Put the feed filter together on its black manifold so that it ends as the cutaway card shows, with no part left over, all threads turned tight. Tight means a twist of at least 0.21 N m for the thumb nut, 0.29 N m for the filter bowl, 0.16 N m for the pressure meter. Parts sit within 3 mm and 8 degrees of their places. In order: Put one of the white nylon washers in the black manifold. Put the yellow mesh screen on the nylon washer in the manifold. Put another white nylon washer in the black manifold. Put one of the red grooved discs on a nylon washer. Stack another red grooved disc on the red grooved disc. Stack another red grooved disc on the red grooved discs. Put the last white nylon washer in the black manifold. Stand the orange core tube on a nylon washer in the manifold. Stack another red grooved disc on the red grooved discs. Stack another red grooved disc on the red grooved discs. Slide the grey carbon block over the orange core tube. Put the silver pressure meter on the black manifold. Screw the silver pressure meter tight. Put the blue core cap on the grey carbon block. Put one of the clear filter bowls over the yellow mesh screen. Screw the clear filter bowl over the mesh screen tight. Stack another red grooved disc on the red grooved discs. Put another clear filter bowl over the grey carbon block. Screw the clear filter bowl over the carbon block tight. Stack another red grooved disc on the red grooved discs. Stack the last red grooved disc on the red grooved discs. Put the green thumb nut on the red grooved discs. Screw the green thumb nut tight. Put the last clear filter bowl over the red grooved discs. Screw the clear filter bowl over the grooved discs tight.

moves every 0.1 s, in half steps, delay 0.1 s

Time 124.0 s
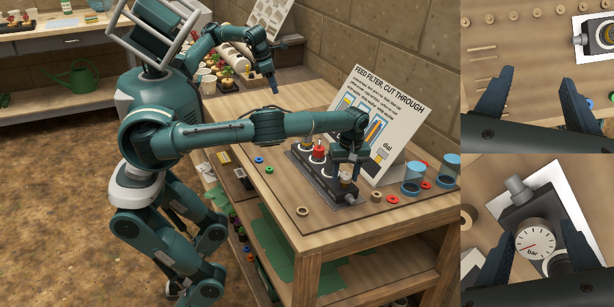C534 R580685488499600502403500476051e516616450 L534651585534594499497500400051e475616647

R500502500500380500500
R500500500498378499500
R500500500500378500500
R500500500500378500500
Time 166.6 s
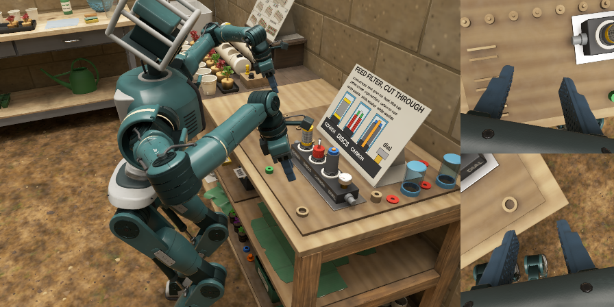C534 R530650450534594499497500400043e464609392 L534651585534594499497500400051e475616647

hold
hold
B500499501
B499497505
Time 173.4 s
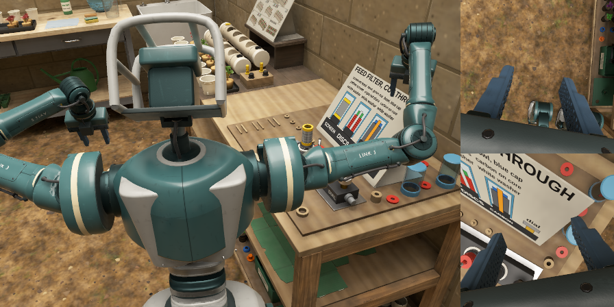C534 R632628511516594529586501448072e600624442 L389651500496594534599500512051e337616432

R628496456499526497500
R624508456500524496500e493462515
R604542457500522496500
R577576462500518496500
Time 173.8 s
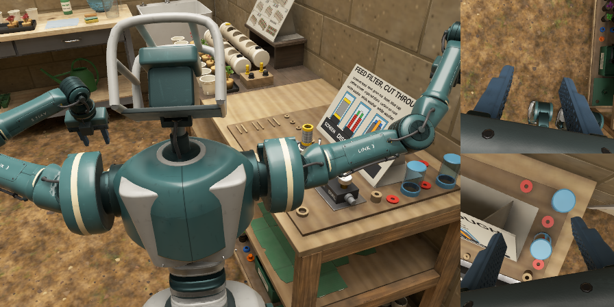C534 R659631501522594526574501433072e599619444 L389651500496594534599500512051e337616432

R548610474499512497500
R524622489
R507622497
R501614498
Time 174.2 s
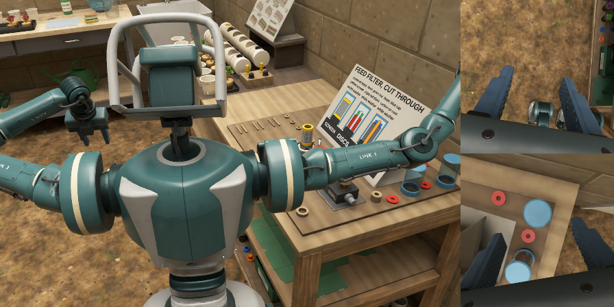C534 R665652497524594524571500429072e601632437 L389651500496594534599500512051e337616432

R498592499e500548471
R498566499
R499532502
R500512500
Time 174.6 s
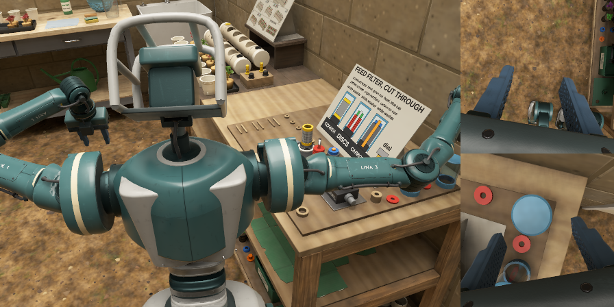C534 R665670497524594524570500429072e601639432 L389651500496594534599500512051e337616432

hold
hold
R500516507
R500532514500498500500
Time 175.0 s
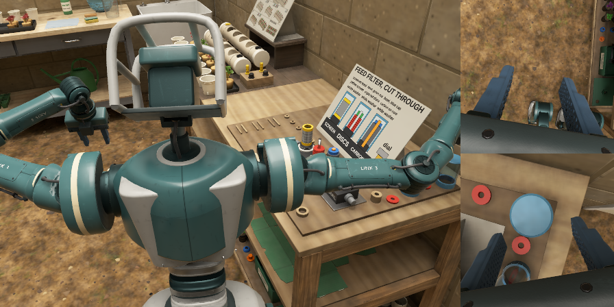C534 R665670497524594524570500429072e601639432 L389651500496594534599500512051e337616432

R502538516
R504532512
R506528509
R507526507
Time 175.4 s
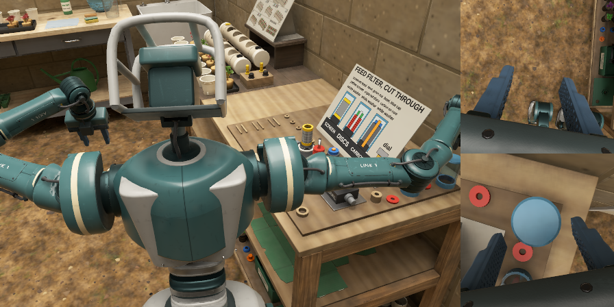C534 R666678500524594524571500429072e601638434 L389651500496594534599500512051e337616432

R507528507
R506526506
R504516505
hold
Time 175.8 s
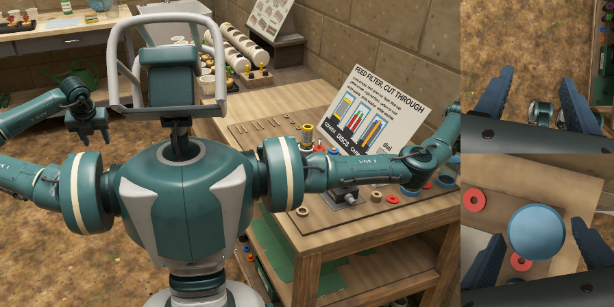C534 R668683502524594524571500429072e601636435 L389651500496594534599500512051e337616432

hold
hold
R500500500500500500477
hold
hold
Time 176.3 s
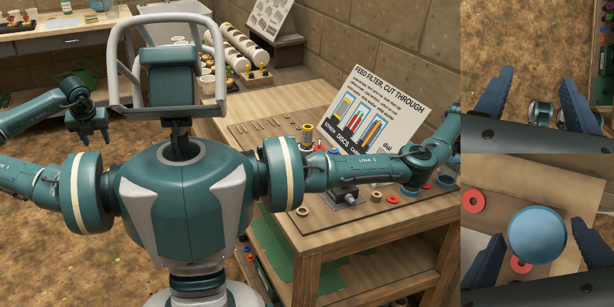C534 R668683502524594524571500429066e601636435 L389651500496594534599500512051e337616432

hold
hold
hold
R500500500500500500492
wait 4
R501474498
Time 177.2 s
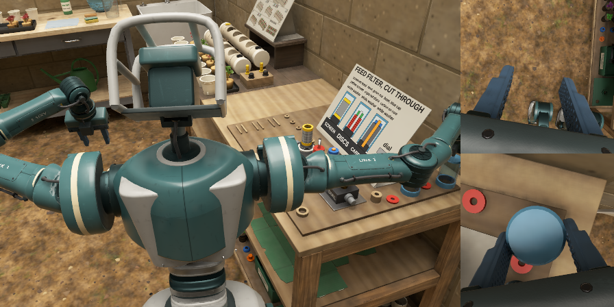C534 R668683502524594524571500429056e601636435 L389651500496594534599500512051e337616432

R501444498
R499412502
R499392502
R501378503
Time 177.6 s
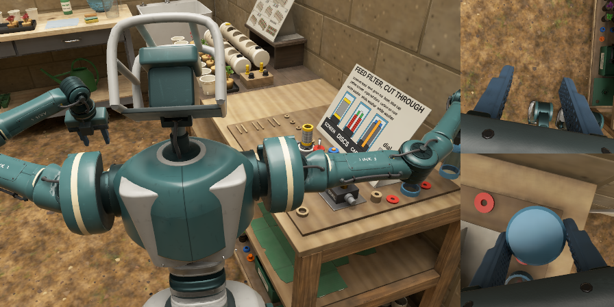C534 R668667502524594525571500430056e601632438 L389651500496594534599500512051e337616432

R501372503
R497372501
R492372497498502499500
R485372493498504499500
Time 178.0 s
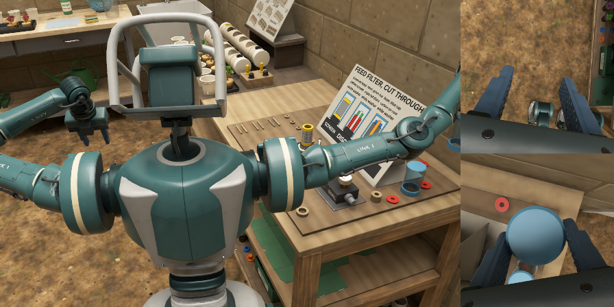C534 R667641501524594525571501430056e598619447 L389651500496594534599500512051e337616432

R478372490498506499500
R465378492498508499500
R452388497500508500500
R436420514501508498500
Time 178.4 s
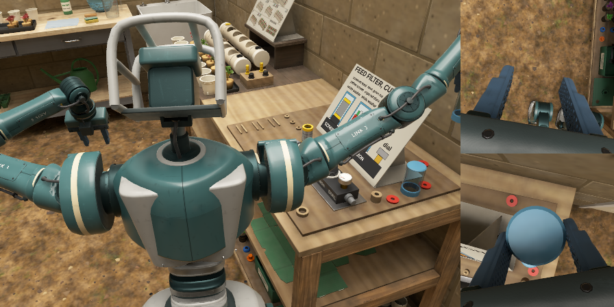C534 R658613500525594523567501426056e592603452 L389651500496594534599500512051e337616432

R422450528501508498500e513510480
R413478539500508500500
R400492552501508503500
R392506561501508503500
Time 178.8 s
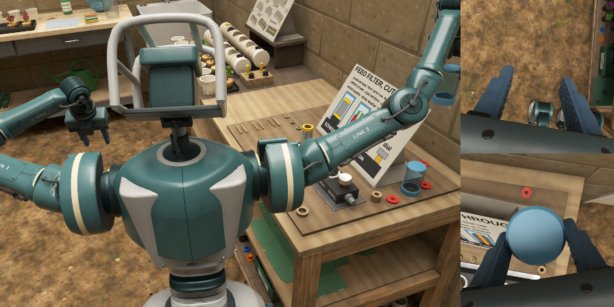C534 R642608507527594522563500422056e594606449 L389651500496594534599500512051e337616432

R388516566501508503500
R388524566501508503500e497504512
R388526566501506503500
R389524562501506503500
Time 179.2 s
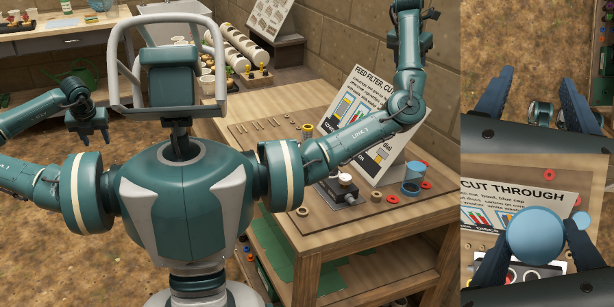C534 R617612522528594520558500418056e594608452 L389651500496594534599500512051e337616432

R386524560501508503500
R382526550502508501500
R376526537502508501500
R377530525501506503500e484488525
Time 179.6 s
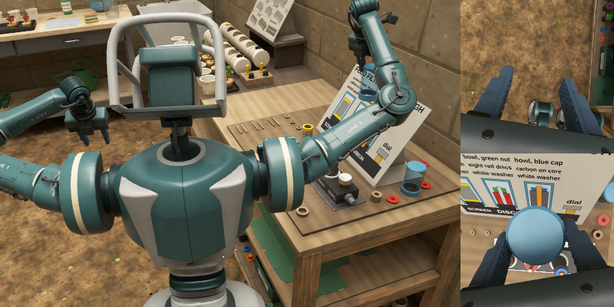C534 R592617532530594519552500415056e590606459 L389651500496594534599500512051e337616432

R381542519499506502500e483490522
R391558522499504502500e483496527
R405576534
R419584545
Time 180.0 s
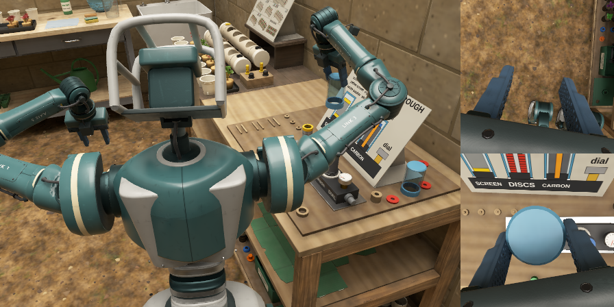C534 R571630538530594517550500414056e587605464 L389651500496594534599500512051e337616432

R433586549
R444578547
R458560535501500503500
R474538521
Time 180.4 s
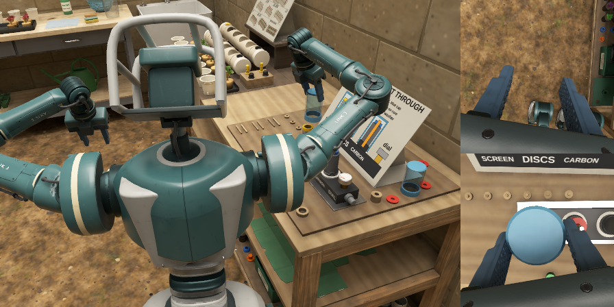C534 R561643546530594517550500413056e581607473 L389651500496594534599500512051e337616432

R489516510
R498504503
hold
hold
R500512493499500497500
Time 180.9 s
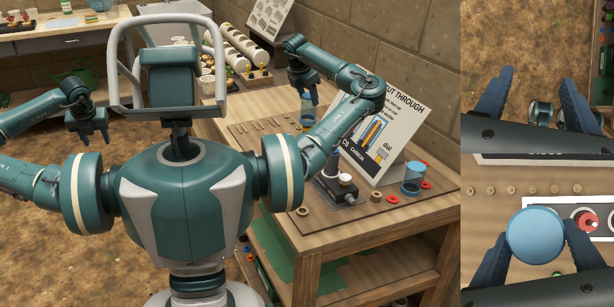C534 R559645548529594517550500413056e581607474 L389651500496594534599500512051e337616432

R500526488
R501536491
R501538498498500499500
R500546500
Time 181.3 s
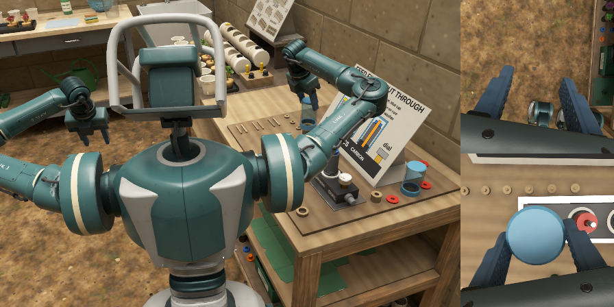C534 R560651546531594517550499413056e582610473 L389651500496594534599500512051e337616432

R498554499e506512499
R499558497e507512497
R499550497
R500530500
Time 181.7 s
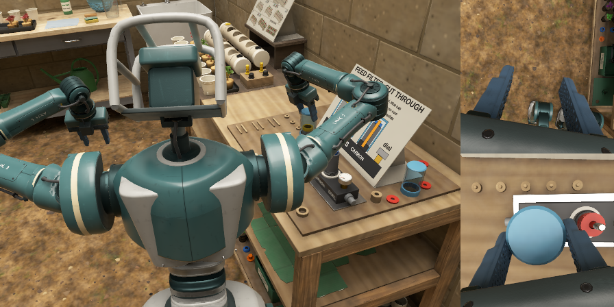C534 R560662546531594516550499413056e583613473 L389651500496594534599500512051e337616432

hold
hold
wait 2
R500500500
R500504500
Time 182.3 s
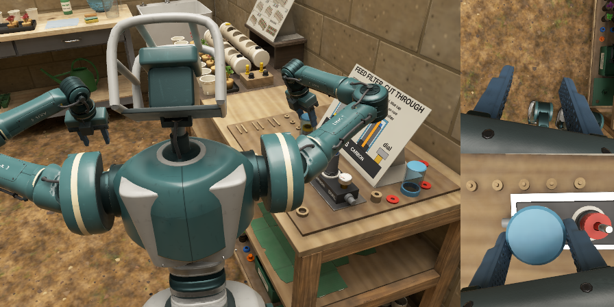C534 R560664546531594516550499413056e583613474 L389651500496594534599500512051e337616432

R500508500
R500510500
R500508500
R500508500
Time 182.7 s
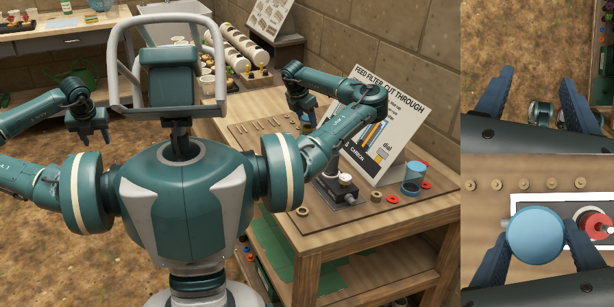C534 R560666546531594516550499413056e583614474 L389651500496594534599500512051e337616432

R500510500
R500510500
R501510498
R500500500500500500500
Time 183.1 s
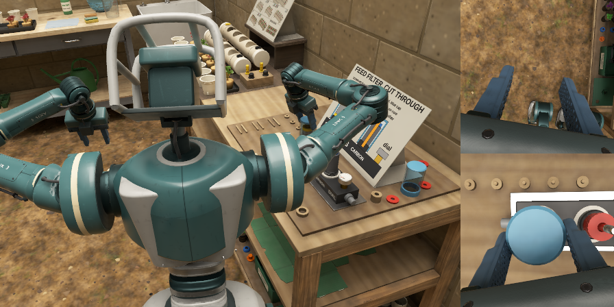C534 R560668547531593517550499413056e583614474 L389651500496594534599500512051e337616432

R498500499
hold
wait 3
R499500497500500500512
hold
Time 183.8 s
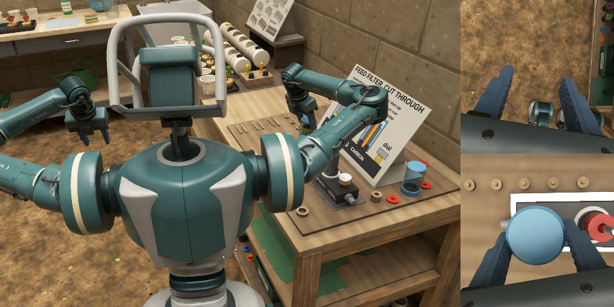C534 R559668546531593517550499413066e583615474 L389651500496594534599500512051e337616432

hold
R500500500499500502500
hold
hold
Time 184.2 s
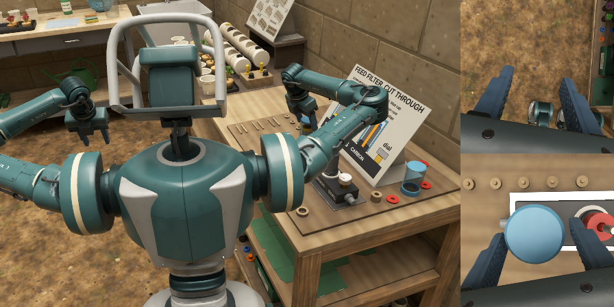C534 R559668546530594517550499414068e584615474 L389651500496594534599500512051e337616432

R502474501
R505450503498496499500
R507446504497474498500
R509458504491448496500
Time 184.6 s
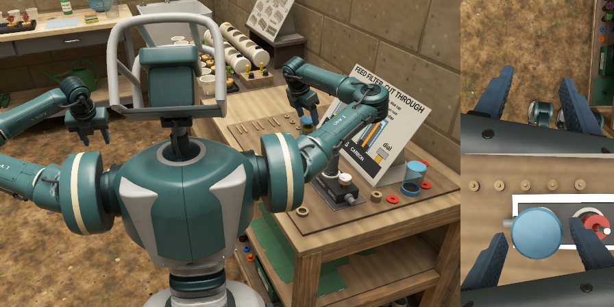C534 R560660547530594518556498417068e584613473 L389651500496594534599500512051e337616432

R511468505488428497500
R511474505485420497500
R509480504483416496500
R509486504484414495500e508498488
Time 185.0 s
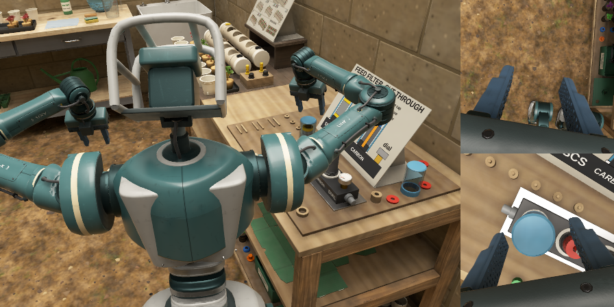C534 R562654547520595522591490460068e586613469 L389651500496594534599500512051e337616432

R508492503484414495500e506498490
R504496500483414496500e503500495
R499502502483414496500
R497506501485416497500
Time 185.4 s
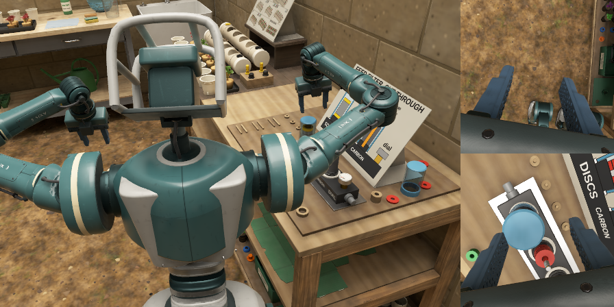C534 R563653548509598520597486522068e587613468 L389651500496594534599500512051e337616432

R494508498485416497500
R492510497483414496500
R492512497484414495500
R491514496483416496500
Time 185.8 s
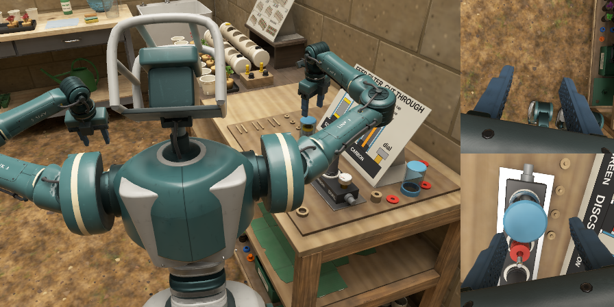C534 R562656547501599510559491580068e585614471 L389651500496594534599500512051e337616432

R491514496485420497500e486498517
R491514496488426497500e487496516
R492512497489440498500
R495510497491458499500
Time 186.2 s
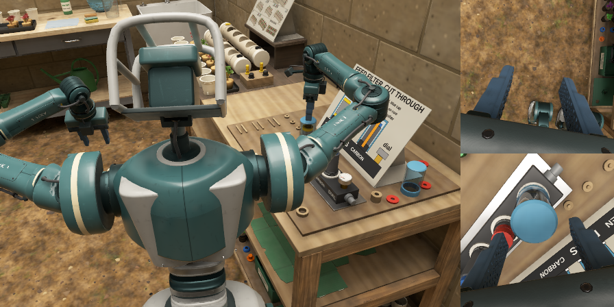C534 R560658547499600502518498598068e583614474 L389651500496594534599500512051e337616432

R497506498496478500500
hold
R500500500
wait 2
R500510500
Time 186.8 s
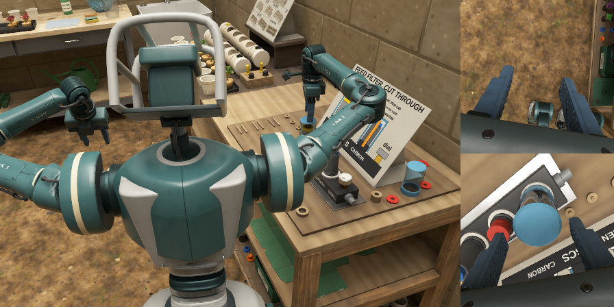C534 R559659546500600500508500600068e582614475 L389651500496594534599500512051e337616432

R500522500
R500530500
R500528500
R498528499
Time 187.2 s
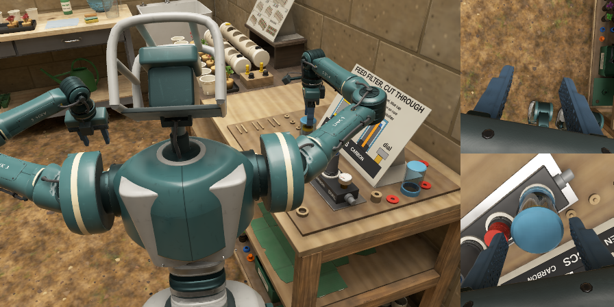C534 R559664546500600500509500600068e583616475 L389651500496594534599500512051e337616432

R498526499
R500516500
hold
hold
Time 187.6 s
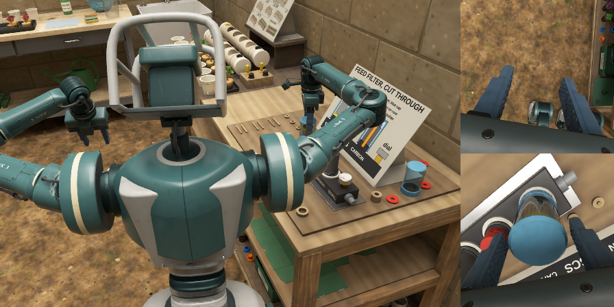C534 R559668546500600500509500600068e583617475 L389651500496594534599500512051e337616432

R500500500500500500481
hold
hold
hold
hold
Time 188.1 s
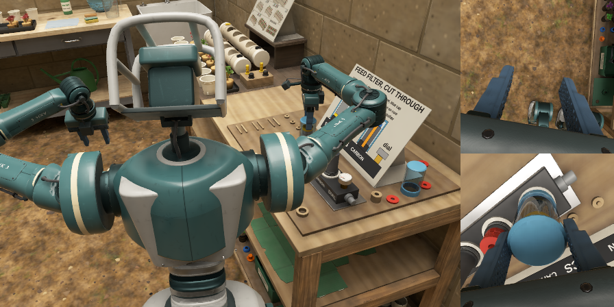C534 R559668547500600500509500600056e583617475 L389651500496594534599500512051e337616432

R500500500500500500493
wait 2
R500500500500548500500
R500500500500598500500
R500500500500620500500e498492499
R500500500500622500500
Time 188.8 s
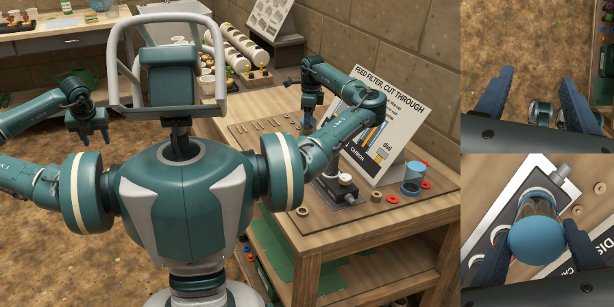C534 R559668547500600500551500586056e583617475 L389651500496594534599500512051e337616432

R500500500500624500500
R499500497500622500500
R499502497500622500500e499490497
R498502499500622500500
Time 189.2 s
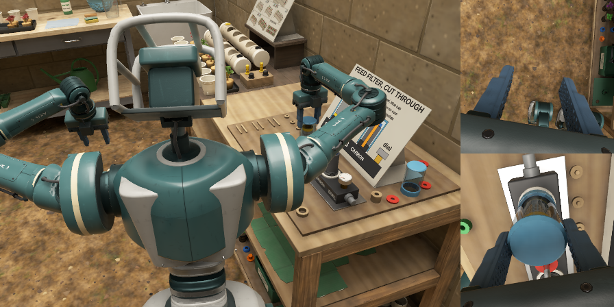C534 R559668547500600500600500505056e583616475 L389651501496594534599500512051e337616432

R498502499500622500500
R498502499500622500500
R499502497500624500500
R499502497500622500500
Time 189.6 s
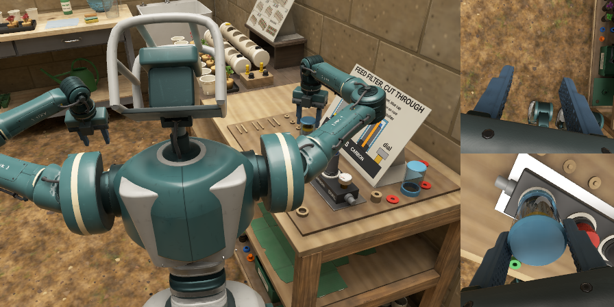C534 R559668547500600500575500433056e582615475 L389651500496594534599500512051e337616432

R498502499500622500500e498492499
R498502499500622500500
R498502499500622500500
R498502499500622500500
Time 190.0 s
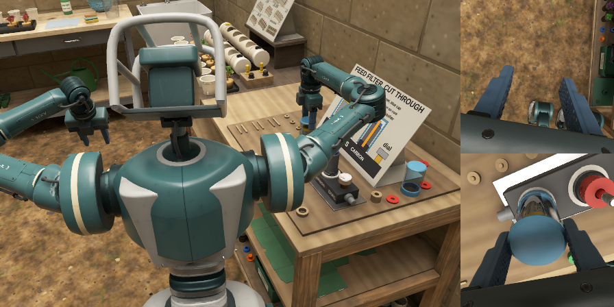C534 R559668547500600500485500401056e582614475 L389651500496594534599500512051e337616432

R498502499500622500500e498492499
R497502498500614500500
R498502499500574500500
hold
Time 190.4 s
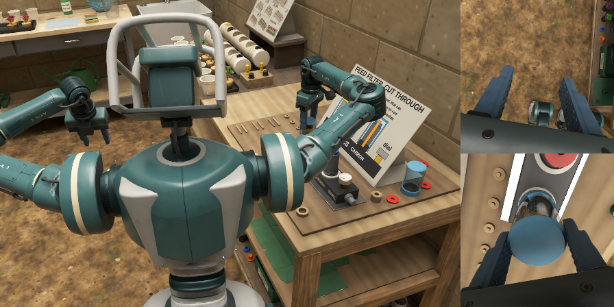C534 R559668547500600500423499436056e582613475 L389651500496594534599500512051e337616432

hold
hold
R498500499500500500510
hold
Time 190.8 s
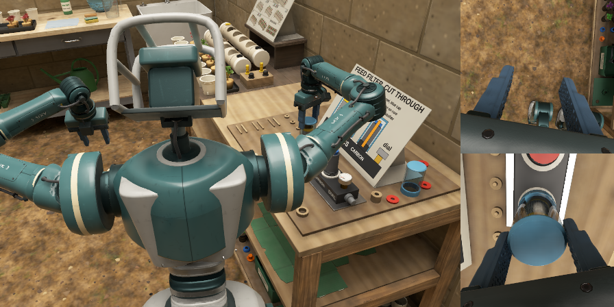C534 R559668546500600499420499440060e582613475 L389651500496594534599500512051e337616432

hold
hold
R500500500500474500500
R500500500500428500500
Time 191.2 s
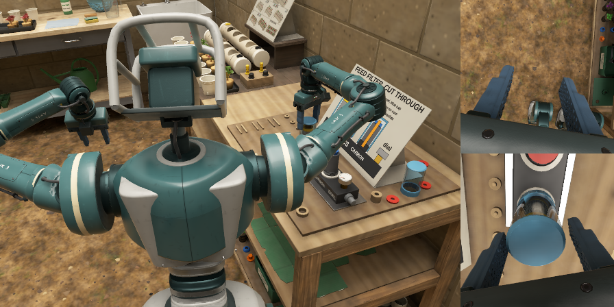C534 R559668546500600500421499439066e582613475 L389651500496594534599500512051e337616432

R500502500500396500500
R500500500500384500500e501500498
R500500500500382500500
R500498500500382500500
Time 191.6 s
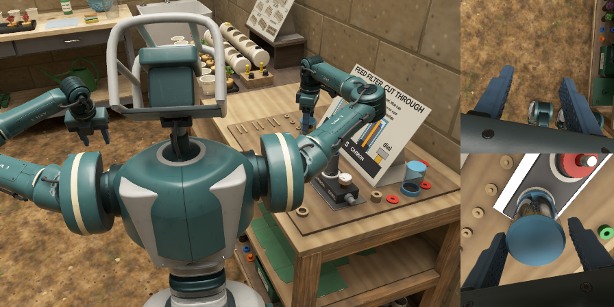C534 R559668546500600499484499401066e582614475 L389651500496594534599500512051e337616432

R500502500500384500500
R500500500500382500500
R500500500500380500500
R500500500500382500500e501500498
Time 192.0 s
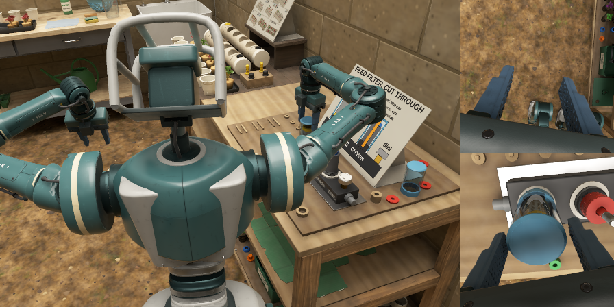C534 R559668546500600500572500430066e583615475 L389651500496594534599500512051e337616432

R500500500500384500500
R500498500500382500500
R500500500500382500500
R502500501500382500500
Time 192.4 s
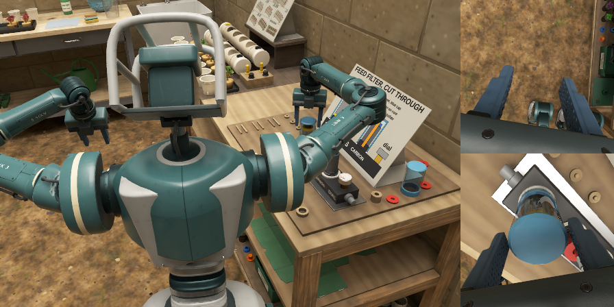C534 R559668546500600500600500496066e583616475 L389651500496594534599500512051e337616432

R500500500500380500500e501500498
R500500500500382500500
R499500502500382500500
R500502500500382500500
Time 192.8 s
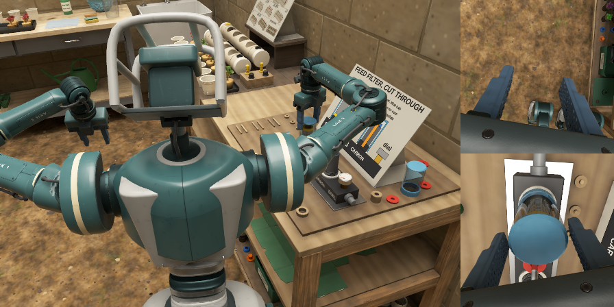C534 R559668546500600500560500580066e583617475 L389651500496594534599500512051e337616432

R500500500500382500500
R500500500500382500500e500500500
R500500500498382499500
R500498500500382500500
